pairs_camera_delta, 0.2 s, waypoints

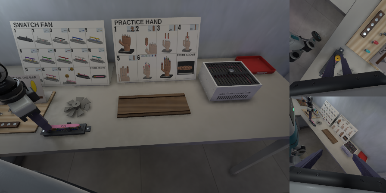R 414 36 93, -37 -9 92, 69 -69 21, 128. L -372 106 526, 0 66 75, -75 -49 43, 23. Base. Head 17 49. Camera 516, 0 -66 -75

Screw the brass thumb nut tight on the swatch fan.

R: position x=+0 y=+0 z=+0 | L: position x=-1 y=+0 z=+0 rotation rx=+0.0 ry=+18.5 rz=+21.0 grip=-5 | base forward=+0 left=+0 turn_left=+0.0
